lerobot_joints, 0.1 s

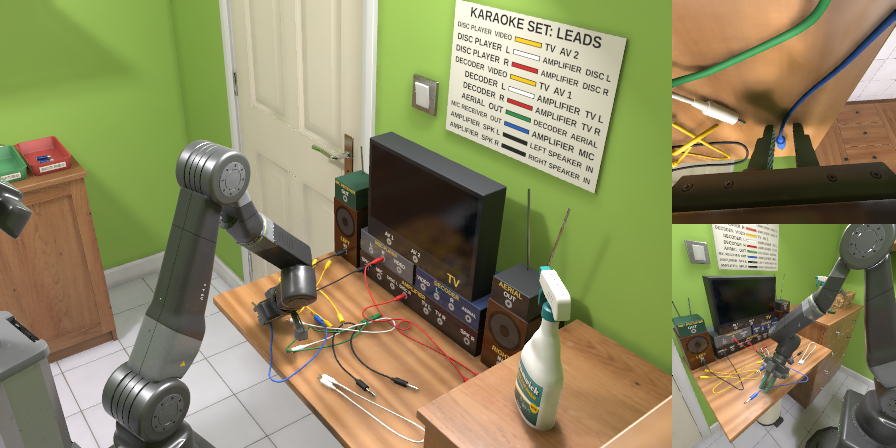R joints -3 37 99 56 48 -115, 484 126 817, 14 63 -77, -98 21 0, 21. Torso joints 365. Base. Camera -393 -850 1822, 66 57 -49, 65 -76 -1
{"j1.pos": -3.3, "j2.pos": 36.6, "j3.pos": 99.4, "j4.pos": 56.5, "j5.pos": 47.8, "j6.pos": -115.4, "grip.pos": 19, "t1.pos": 364.8, "forward.pos": 0.0, "left.pos": 0.0, "turn_left.pos": 0.0}

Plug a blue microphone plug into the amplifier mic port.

{"j1.pos": -3.9, "j2.pos": 33.8, "j3.pos": 99.2, "j4.pos": 53.2, "j5.pos": 48.5, "j6.pos": -110.3, "grip.pos": 19, "t1.pos": 364.9, "forward.pos": 0.0, "left.pos": 0.0, "turn_left.pos": 0.0}
